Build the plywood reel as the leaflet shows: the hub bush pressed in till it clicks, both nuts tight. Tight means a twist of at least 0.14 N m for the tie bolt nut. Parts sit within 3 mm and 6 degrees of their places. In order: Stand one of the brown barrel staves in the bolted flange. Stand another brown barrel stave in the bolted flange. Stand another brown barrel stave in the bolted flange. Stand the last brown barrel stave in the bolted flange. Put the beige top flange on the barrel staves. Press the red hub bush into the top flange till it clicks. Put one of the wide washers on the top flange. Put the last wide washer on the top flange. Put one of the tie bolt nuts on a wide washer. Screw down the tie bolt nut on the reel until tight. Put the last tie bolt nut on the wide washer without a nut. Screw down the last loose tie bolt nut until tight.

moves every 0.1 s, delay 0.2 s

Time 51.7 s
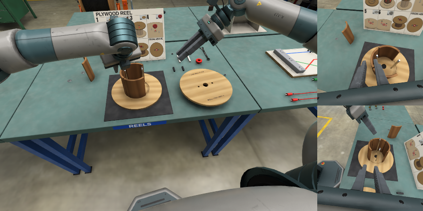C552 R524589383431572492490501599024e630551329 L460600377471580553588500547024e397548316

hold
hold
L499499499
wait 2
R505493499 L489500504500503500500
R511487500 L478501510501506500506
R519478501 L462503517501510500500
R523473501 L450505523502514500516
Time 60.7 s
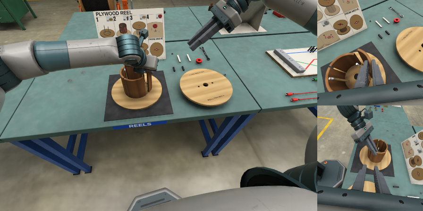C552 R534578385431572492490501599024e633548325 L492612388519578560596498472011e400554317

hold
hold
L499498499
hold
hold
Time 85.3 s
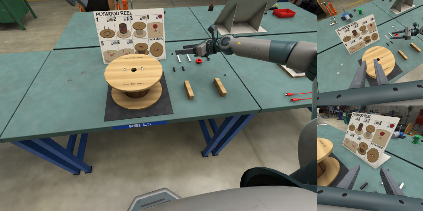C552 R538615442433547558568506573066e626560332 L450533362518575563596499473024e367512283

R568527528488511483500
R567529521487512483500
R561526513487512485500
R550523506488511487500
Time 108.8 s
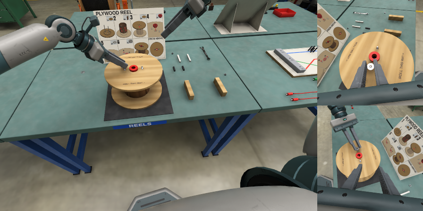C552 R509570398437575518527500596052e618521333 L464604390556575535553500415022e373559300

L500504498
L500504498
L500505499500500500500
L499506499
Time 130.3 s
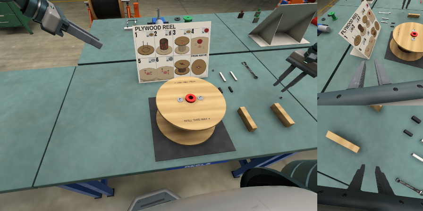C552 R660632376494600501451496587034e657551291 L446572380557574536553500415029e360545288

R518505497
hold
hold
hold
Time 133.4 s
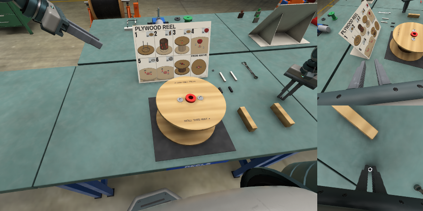C552 R668647375500600500440500580012e655552295 L446572380557574536553500415029e360545288

R499481499
R499476499
R499479498
R499485499
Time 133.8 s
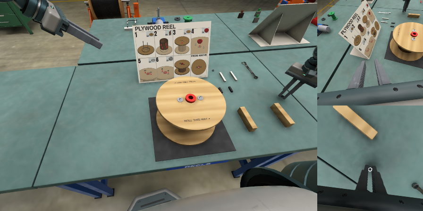C552 R668643375500600500440500580012e656552294 L446572380557574536553500415029e360545288

hold
hold
hold
hold
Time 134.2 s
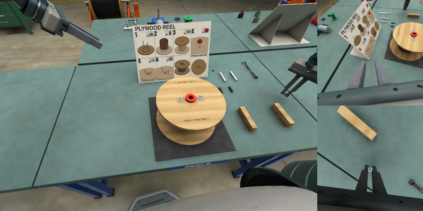C552 R668640375500600500440500580012e656551293 L446572380557574536553500415029e360545288

R489490496500494500500
R478483493500488500500
R465474489500481500500
R458470487500477500500
R452469486499474500500
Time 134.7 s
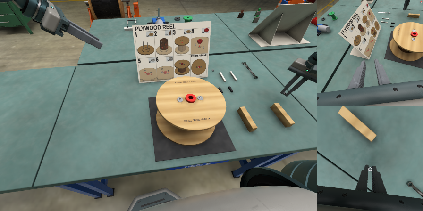C552 R665637374500600500434500576012e657551290 L446572380557574536553500415029e360545288

R450469485499473500500
R447471485499473500500
R446472484499473500500
R445474484499473501500
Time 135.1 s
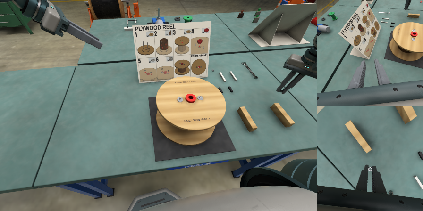C552 R651628371501600500417500555012e659552286 L446572380557574536553500415029e360545288

R445475484499473501500
R445476484500473501500
R444477484500473501500
R443478484500473501500
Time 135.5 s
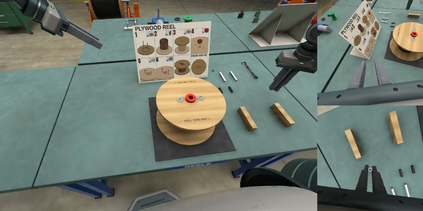C552 R634621367501600500404501529012e659551285 L446572380557574536553500415029e360545288

R443480483499473500500
R442481483499473500500
R443482483499473500500e491487521 Le502501502
R442482484499473501500e489486523
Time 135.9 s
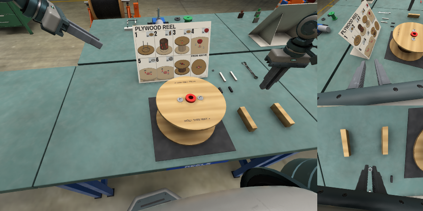C552 R617614362501600501400501501012e658550288 L446572380557574536553500415029e360545288

R442483483499472501500e488484525
R442484483500472501500e486484527
R442485483500473500500e484481529
R442486483500473500500
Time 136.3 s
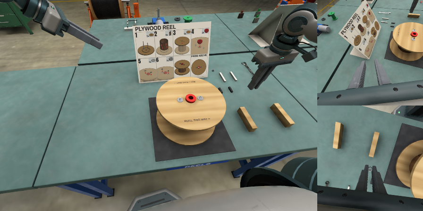C552 R599609358501600500404501472012e655545295 L446572380557574536553500415029e361545288

R441487483500473501500
R441489483499473501500
R441491483499473501500
R441493483499473500500
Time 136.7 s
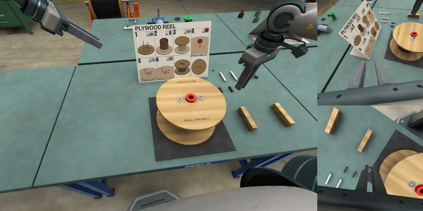C552 R582605353501600501416501445012e649539304 L446572380557574536553500415029e361545288

R441494483500473501500e467479539
R442497483500473501500e464479539
R443499483500474501500
R447502484500476501500
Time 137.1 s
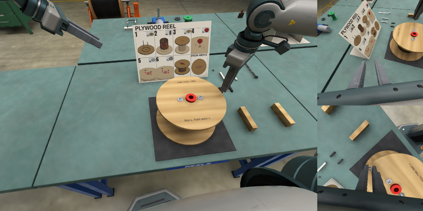C552 R564603348501600500435501424012e640533316 L446572380557574536553500415029e361545288

R453504486500479501500
R468504490500485501500
R482502494
hold
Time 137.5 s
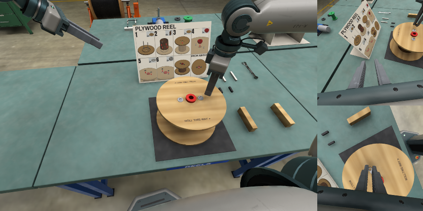C552 R548604344500600500457500410012e629529327 L446572380557574536553500415029e361545288

R498499498500499500500
hold
hold
R500503500
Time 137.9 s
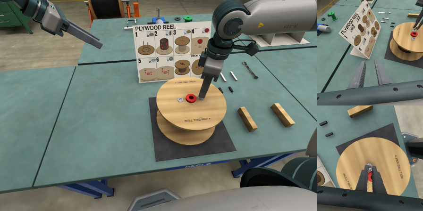C552 R545605343500600500461500408012e628529328 L446572380557574536553500415029e361545288

R501506501500501500500
R501508501
R501507500
R500505499
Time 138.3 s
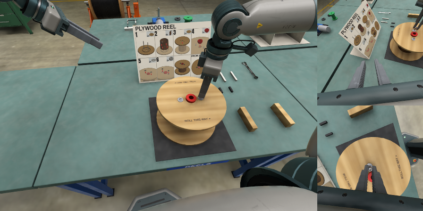C552 R545606344500600500461500408012e628530328 L446572380557574536553500415029e361545288

R500505499
R500505499
R500505499
hold
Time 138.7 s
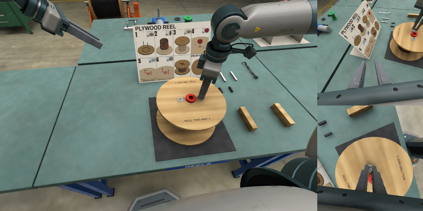C552 R545608344500600500461500408012e628531328 L446572380557574536553500415029e361545288

hold
hold
R500500499500522500500e498497501
R500500499500544500500
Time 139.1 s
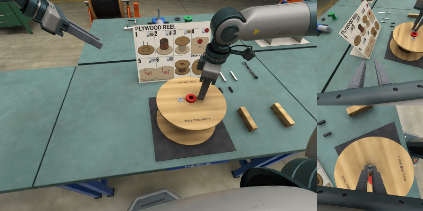C552 R545609344500600500461500408012e628531328 L446572380557574536553500415029e361545288

R500500499500564500500e496494501
R500500499500572500500
R500500499500574500500
R500500499500575500500e497495501
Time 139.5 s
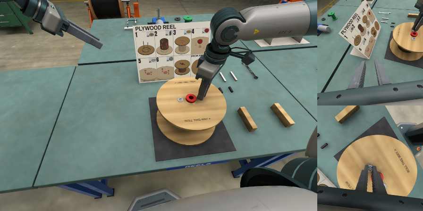C552 R545609344500600500425500433012e628530328 L446572380557574536553500415029e361545288

R500500499500575500500
R500500499500576500500
R500500499500576500500e496495501
R500500499500576500500
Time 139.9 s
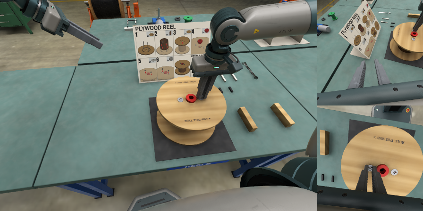C552 R545609344500600500400500507012e628529328 L446572380557574536553500415029e361545288

R500500499500575500500
R500500499500575500500e496496501
R500500499500575500500
R500500499500575500500e495494501
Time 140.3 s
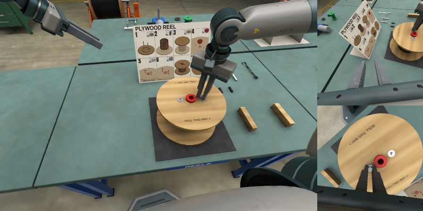C552 R545609344500600500436500577012e627527328 L446572380557574536553500415029e361545288

R500500499500575500500
R501500499500576499500e496493501
R501500499500576499500
R501500499500576499500e496493501
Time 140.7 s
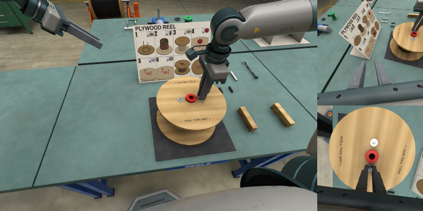C552 R545609344500600500510500599012e627526328 L446572380557574536553500415029e361545288

R500500499500575499500
R500500499501575500500
R500500499501575500500e496494501
R500501499501576500500
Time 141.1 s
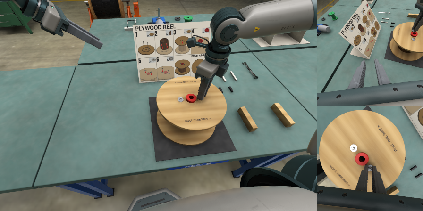C552 R545609344500600499579500561012e627524327 L446572380557574536553500415029e361545288

R500501499500576499500e497491501
R500501499500576499500
R500501499500575499500
R500501499500572500500e496494501
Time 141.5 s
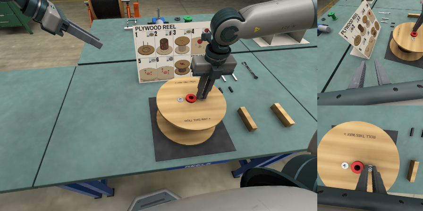C552 R545609344500600500599500486012e626522327 L446572380557574536553500415029e361545288

R500500499500553500500
R500500499500531500515
R500500499500513500506
R500500499
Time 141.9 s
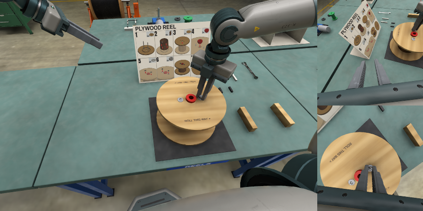C552 R545609344500600500566500425012e626520327 L446572380557574536553500415029e361545288

hold
hold
R500495498
R500492499
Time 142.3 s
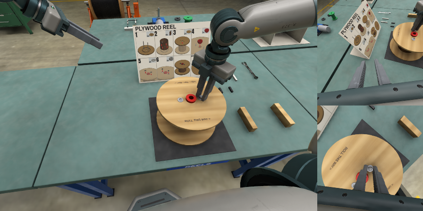C552 R545610344500600500561500421018e626520327 L446572380557574536553500415029e361545288

hold
R500495499500496500500
R500498499500478500500
R500499499500456500500
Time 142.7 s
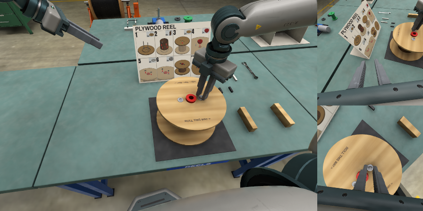C552 R545608344500600500562500421018e626520326 L446572380557574536553500415029e361545288

R500499499500438500500e498506503
R500499499500429500500
R500499499500426500500
R500499498500425500500e501506502
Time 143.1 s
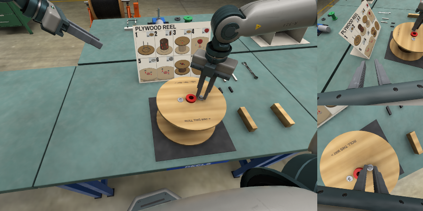C552 R545608344500600500593500463018e626521327 L446572380557574536553500415029e361545288

R500499498500425500500
R500499499500424500500e500504502
R499499499500424500500
R499499499500424501500e499505502
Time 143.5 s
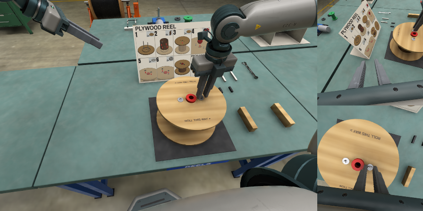C552 R545607344501600500591500541018e626523327 L446572380557574536553500415029e361545288

R500499499500425501500
R500499499500425500500
R500499499500425500500e501506502
R500500498500424500500
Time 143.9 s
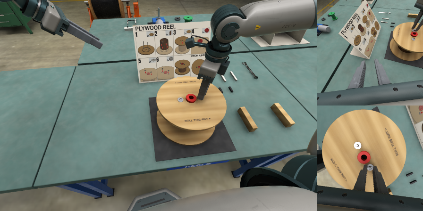C552 R545607344500600500533500594018e627525327 L446572380557574536553500415029e361545288

R500500498500424500500e499504502
R500499499500424500500
R500499499500424500500
R500499499500424500500e499505502
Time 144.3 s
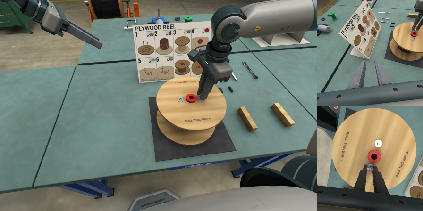C552 R545608344500600500455500589018e627527327 L446572380557574536553500415029e361545288

R500499499499425500500
R500499499500425500500
R500499499500425500500e499505502
R500499499500424500500
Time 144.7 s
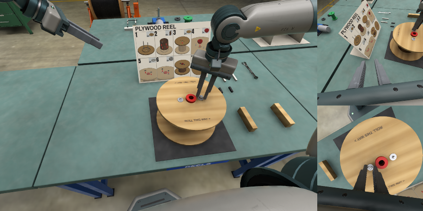C552 R545608344500600500404500530018e628528328 L446572380557574536553500415029e361545288

R500499498500424500500
R500499498500424500500e498503502
R500499499500424500500
R500499499500428500500
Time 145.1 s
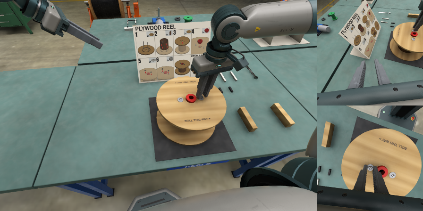C552 R545608344500600500413500451018e628530328 L446572380557574536553500415029e361545288

R499499499500447500500
R500500499500469500500
R499502499
R500504499
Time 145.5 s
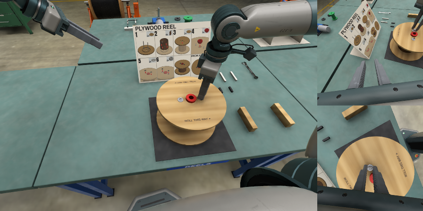C552 R545608344500600499458500409018e628531328 L446572380557574536553500415029e361545288

R500504499
R500503499
hold
R500500498500500500482
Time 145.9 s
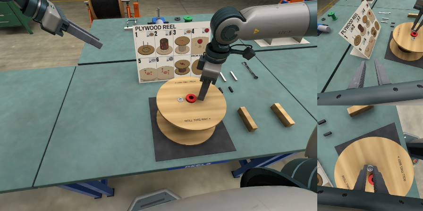C552 R545609344500600500462500408018e628532328 L446572380557574536553500415029e361545288

hold
hold
R500499499
hold
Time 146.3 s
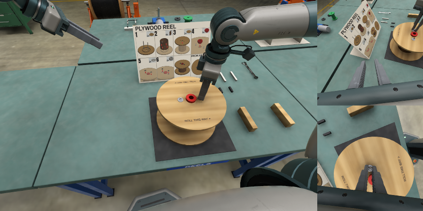C552 R545609344500600499462500408012e628532328 L446572380557574536553500415029e361545288

hold
hold
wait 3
R501500499500522500500e499496500
R501500499500545500500
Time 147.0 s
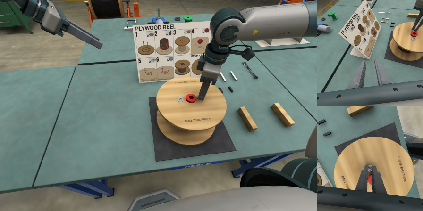C552 R545609344500600500462500408012e628532329 L446572380557574536553500415029e361545288

R501500499501564500500
R501500499501572500500e498496500
R501500499500574500500
R501500499500575500500
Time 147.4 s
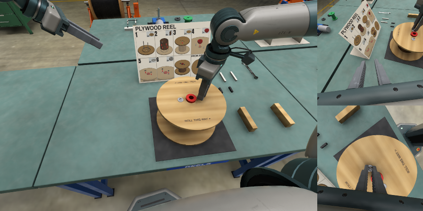C552 R545609344500600500426500433012e628531328 L446572380557574536553500415029e361545288

R501500499500576500500e497496501
R501500499500576499500
R501500499500576499500e496494502
R501500499500576500500
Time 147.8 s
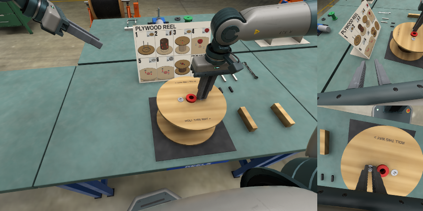C552 R545609344500600500400500506012e628530328 L446572380557574536553500415029e361545288

R501500499500576500500e498494500
R501500499500576500500
R501500499500575499500
R501500499500575499500e498495501
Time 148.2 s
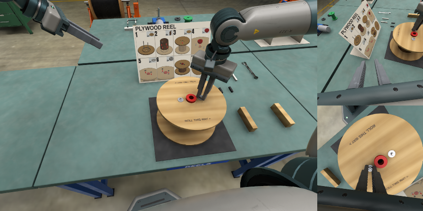C552 R545609344500600500435500576012e628528328 L446572380557574536553500415029e361545288

R501500499500575499500
R501500499500576499500e497494501
R502500499500576499500
R502500499500576499500e498492500
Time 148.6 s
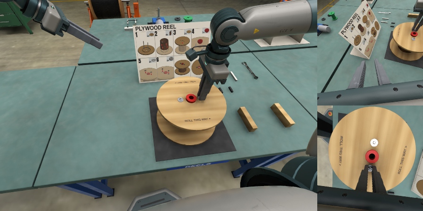C552 R545609344500600499510501600012e627527328 L446572380557574536553500415029e361545288

R502500499501576499500
R501500499501576499500
R501500499500576499500e498495501
R501500499500576499500
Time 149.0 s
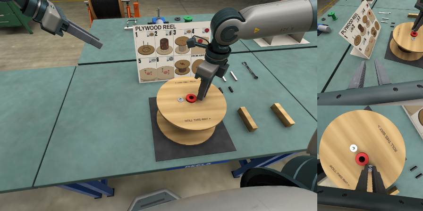C552 R545609344500600500579501562012e627525327 L446572380557574536553500415029e361545288

R501500499500575499500e496493501
R501500499500575499500
R501500499500575499500
R501500499500572499500e495494502
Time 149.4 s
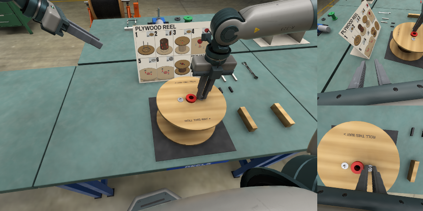C552 R545609344500600500599500486012e627523327 L446572380557574536553500415029e361545288

R501500499500554499500
R501500499500532499514
R501500499500514500506
hold
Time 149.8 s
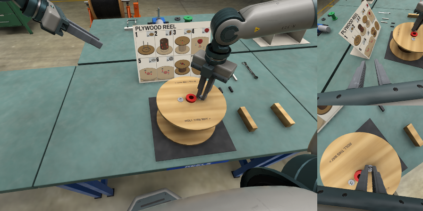C552 R545609344500600500566500425012e626522327 L446572380557574536553500415029e361545288

hold
R500498498
R500495498
R500492499
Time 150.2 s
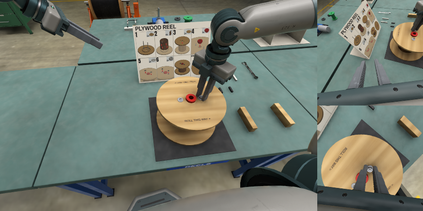C552 R545610344500600500561500420018e626522327 L446572380557574536553500415029e361545288

hold
R499495499500496500500
R499498499500477500500
R499499499500456500500e497502503
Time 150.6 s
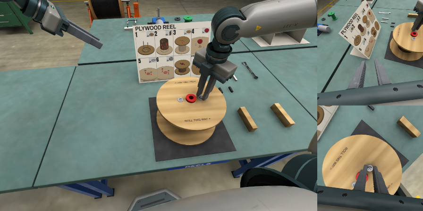C552 R545608344500600500561500421018e627522326 L446572380557574536553500415029e361545288

R500499499500438500500
R500499499500429500500
R500499499500426500500e501505502
R500499499500425500500
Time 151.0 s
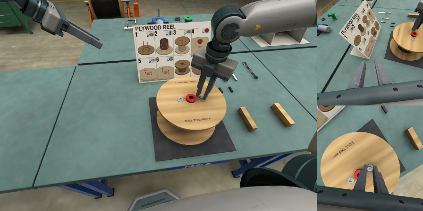C552 R545608344500600499589500454018e627523327 L446572380557574536553500415029e361545288

R500499499500425500500
R500499499500424500500e501505502
R500499499500424501500
R500499499500424501500
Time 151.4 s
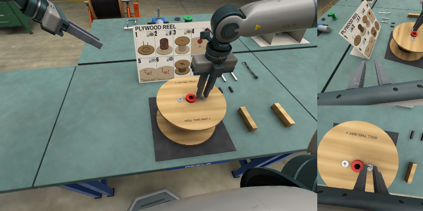C552 R545608344501600499595500532018e627525327 L446572380557574536553500415029e361545288

R500499498500424501500e500505501
R500500498500424500500
R499499499500425500500
R499499499500425500500e499505503
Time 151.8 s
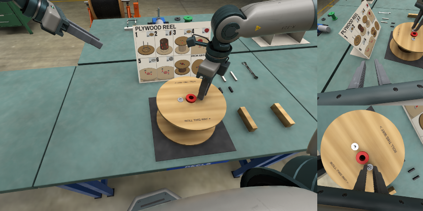C552 R545608344500600500543500590018e627526327 L446572380557574536553500415029e361545288

R500499499500425500500
R500499499500424500500
R500499498500424500500e499505502
R500499499500424500500
